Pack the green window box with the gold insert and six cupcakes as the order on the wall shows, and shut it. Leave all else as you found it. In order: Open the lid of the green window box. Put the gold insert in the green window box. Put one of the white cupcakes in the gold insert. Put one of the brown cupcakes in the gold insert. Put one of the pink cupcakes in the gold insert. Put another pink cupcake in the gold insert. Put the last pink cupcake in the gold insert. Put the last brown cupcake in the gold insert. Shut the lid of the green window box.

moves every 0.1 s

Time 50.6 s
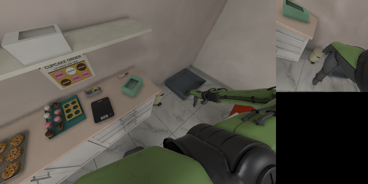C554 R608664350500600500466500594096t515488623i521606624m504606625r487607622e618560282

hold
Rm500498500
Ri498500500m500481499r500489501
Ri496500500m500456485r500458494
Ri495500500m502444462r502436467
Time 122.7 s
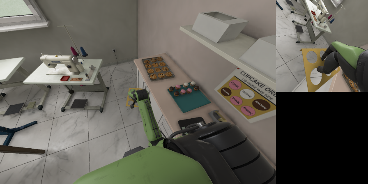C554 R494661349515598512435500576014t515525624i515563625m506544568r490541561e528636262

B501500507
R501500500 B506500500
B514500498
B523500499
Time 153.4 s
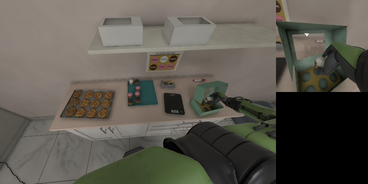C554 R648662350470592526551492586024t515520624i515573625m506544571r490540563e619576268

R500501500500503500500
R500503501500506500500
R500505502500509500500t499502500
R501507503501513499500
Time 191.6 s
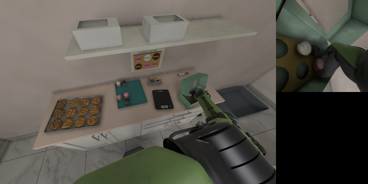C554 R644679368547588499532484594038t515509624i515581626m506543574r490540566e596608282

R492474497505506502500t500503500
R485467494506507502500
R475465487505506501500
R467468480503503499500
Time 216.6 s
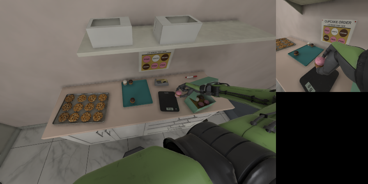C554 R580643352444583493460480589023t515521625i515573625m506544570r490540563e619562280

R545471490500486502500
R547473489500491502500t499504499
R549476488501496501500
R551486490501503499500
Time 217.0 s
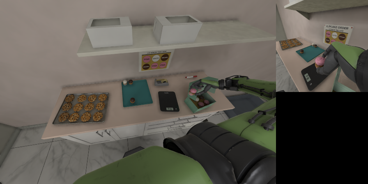C554 R601631348445582484446480582022t515521624i515573625m506544570r490540563e618559283

R551496492501511497500
R544508495500516497500
R533518498500518497500
R522526502500519497500
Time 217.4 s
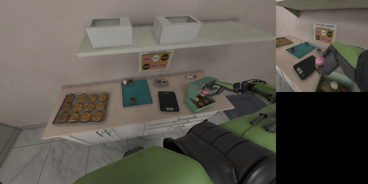C554 R622633345446584496463481591022t514522624i515573625m506544570r490540563e619564279

R514529505499519497500
R510532505499519498500
R508533504499519499500t501502500
R507533504500520500500
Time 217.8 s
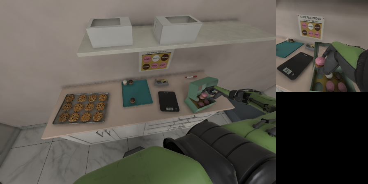C554 R627644347449586508486482597022t514522624i515573625m506544570r490540563e620572273

R505531505501519501500
R502527507501517501500
R499522509500515501500
R498515507500511501500
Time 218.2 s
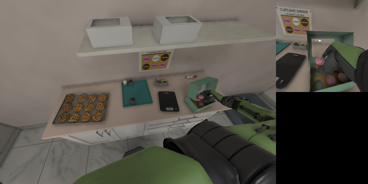C554 R629658351452585523515482597022t515522624i515573625m506544570r490540563e618580268

R499509505500507500500
R499504502500503500500
hold
hold
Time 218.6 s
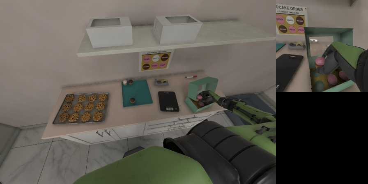C554 R629660352453584526522482596022t515522624i515573625m506544570r490540563e618582267

hold
hold
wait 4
R499502501500502501500
R499505502501505502500
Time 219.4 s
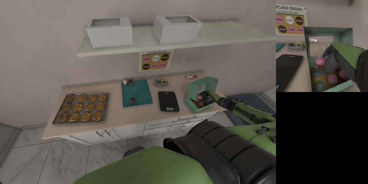C554 R629661352453584527524482596022t515522624i515573625m506544570r490540563e618582267

R498510503501508503500
R497514504502510505500
R496520506503512505500
R495524507503513504500
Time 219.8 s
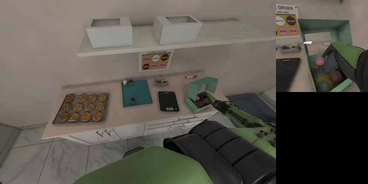C554 R627668355453580538540481590022t515522624i515573625m506544570r490540563e614590265

R493528506504510500500
R492530505504507496500
R494524504503504494500
R496515502502501494500
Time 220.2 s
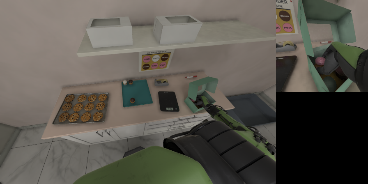C554 R625678357459579545546475585022t515522624i515573625m506544570r490540563e607602265

R498511501501499493500
R498508501501499493500
R499505500
hold
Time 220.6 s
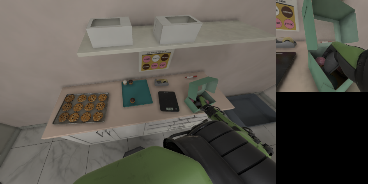C554 R625682357465582546543471585022t515521624i515573625m506544570r490540563e604606266

hold
hold
Rt500501500i500499500
R500500500500500499500t500499500i500501500
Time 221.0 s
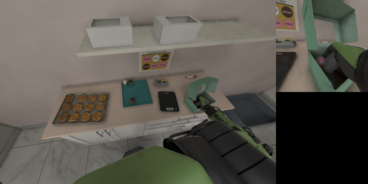C554 R625682357465582546543471585022t515521624i515573625m506544570r490540563e604606266

R499501500t500498500i500502500
R499501500t500497500i500503500
Rt500495500i500504500
R500499500t500493500i500506500m500500502r500500502
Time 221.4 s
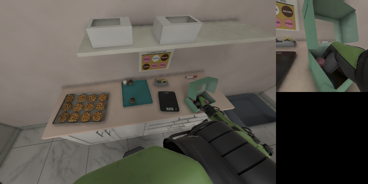C554 R625682357466582546543470585028t515517624i515576625m506544570r490540563e604606266

Rm500500503
Rm500500503r500500503
Rm500500502
Rt499497500i500501501
R500499499
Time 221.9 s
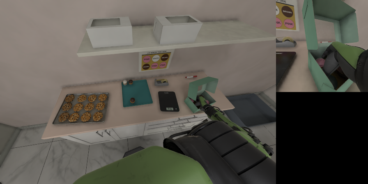C554 R625682358466582546543470585033t516514624i515581625m506543574r490540566e604606266

R500495500500498501500t499496500
R500489500501497501500
R502481499501494502500t500499500
R504475497501491502500t500501500
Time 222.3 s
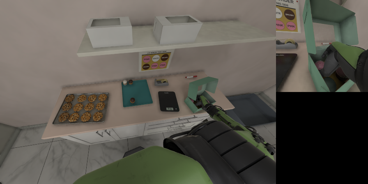C554 R625678357462581544539470587037t515511624i515581626m506543574r490540566e607603265

R506469492502487502500
R506467487501484501500
R504473480501482500500t500501500
R501481474501481498500
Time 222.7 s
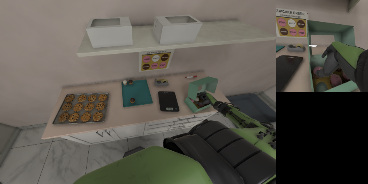C554 R627666353453580538522470593036t515512624i515581626m506543574r490540566e613592265

R500488469501481497500
R498490467501481497500
R496492467503482497500
R491493470504482498500
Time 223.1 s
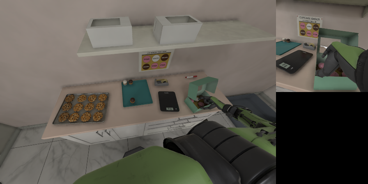C554 R626661338448582524491467594035t515512624i515581626m506543574r490540566e616588264

R479497479505482498500
R466501490507483497500
R455505502508485496500
R449507510507488495500
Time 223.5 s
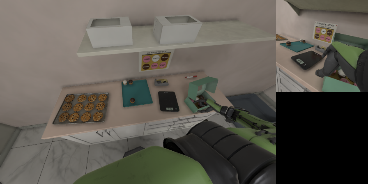C554 R613661333446582519467459585035t515512624i515581626m506543574r490540566e617586262

R447507515507491493500
R447507517506494492500
R447506517506497491500
R447504515506499491500
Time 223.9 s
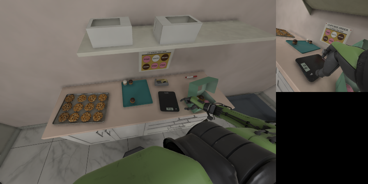C554 R593664339453586521455456578035t515512624i515581626m506543574r490540566e617585261

R446503513507501490500
R445501511507503488500
R447500507507505488500
R451499504508507488500
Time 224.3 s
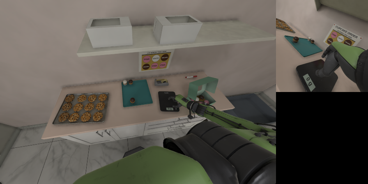C554 R568665345470590532450456574035t515512624i515581626m506543574r490540566e616590258

R452498502508509488500
R453499500508511487500
R454500500506511487500
R454501503503510487500
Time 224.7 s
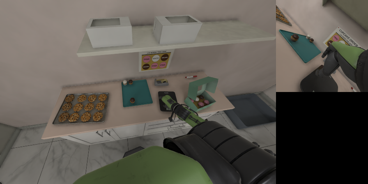C554 R551665346490589544452457576035t515512624i515581626m506543574r490540566e602610247

R453502505500507487500
R451503507495504487500
R449503509491501488500
R447502511487497489500
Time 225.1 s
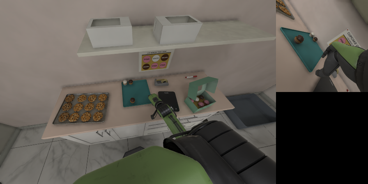C554 R529666349513591540452471582035t515512624i515581626m506543574r490540566e569632246

R449502512485494491500
R452502512484492493500
R456502512483491494500
R459502512484491495500
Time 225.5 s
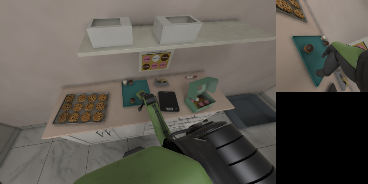C554 R509667354521596520441496581035t515512624i515581626m506543574r490540566e541637260

R462502511484491496500
R466503509486492497500
R474502507489494498500
R483502504493496499500
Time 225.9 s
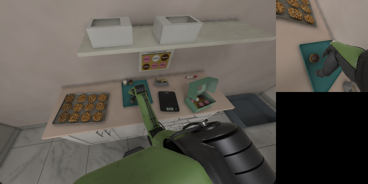C554 R496668357524597504433514573035t515512624i515581626m506543574r490540566e526633275

hold
hold
R500500499500500500500
hold
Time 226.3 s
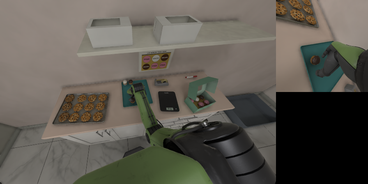C554 R493668358525597500431517570035t515512624i515581626m506543574r490540566e524632277

hold
hold
hold
R497504503t500503500i500498500
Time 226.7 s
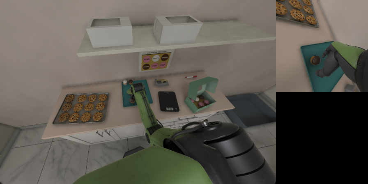C554 R493668358525597500431517570035t515512624i515581626m506543574r490540566e525632277

R493510507500500501500i500497500m500500499r500500499
R490518509t500502500i500498500m500500501r500500501
R491524509t500503500i500497500m500500499r500500499
R494524506t500501500i500500499m500500501r500500501
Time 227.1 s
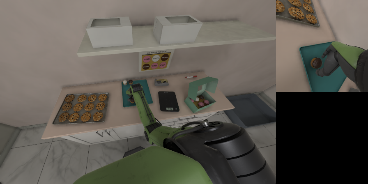C554 R490674361524597500431517570032t515515624i515579626m506543574r490540566e523631279

R497519502
R499514500t500499500i500501500
R500510499
R500506500
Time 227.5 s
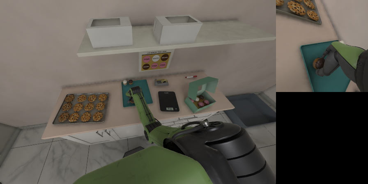C554 R489682362524597500431517570031t515515624i515579625m506543574r490540566e523631280

R500502500
hold
hold
Rt500504500i500495500
Rt500505500i500494500
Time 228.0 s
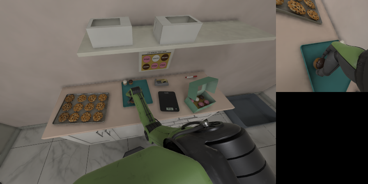C554 R489683362524597500431517570030t515515624i515578626m506543574r490540566e523631279

Rt500505500i500494500
Rt500504500i500494500
Rt500502499i500496499m500500499r500500499
Rm500500498r500500498
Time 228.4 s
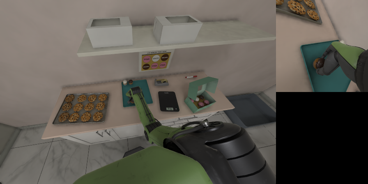C554 R489683362524597500431517570025t515518625i515574626m506543574r490540566e523631279

Rm500500497r500500497
Rt500503500
hold
hold
R500494500
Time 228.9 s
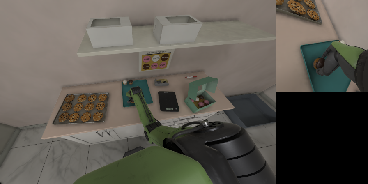C554 R489683362524597500431517570025t515518624i515573625m506543571r490540563e523631279

R500488500
R501481501
R503475503500501500500
R509469509500504500500
